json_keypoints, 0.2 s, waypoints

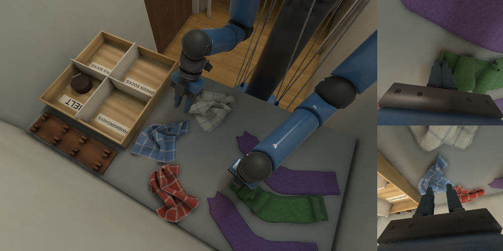R 389 -295 146, 40 -9 -91, 23 97 0, 30. L 528 -27 14, 0 0 -100, 38 93 0, 5. Base. Camera 660 -139 731, -33 -17 -93, -36 93 -4
{"right": {"points": [341.0, -284.7, 255.6, 382.9, -319.8, 145.9, 394.2, -271.0, 146.0]}, "left": {"points": [527.4, -27.0, 134.2, 532.7, -15.1, 14.3, 523.2, -38.2, 14.2]}, "base": [0.0, 0.0, 0.000]}

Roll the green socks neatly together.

{"right": {"points": [342.0, -284.1, 255.5, 383.4, -319.6, 145.7, 395.1, -270.9, 145.8]}, "left": {"points": [527.3, -24.9, 130.2, 532.8, -11.5, 10.4, 522.7, -36.3, 10.1]}, "base": [-0.2, 0.0, 0.001]}
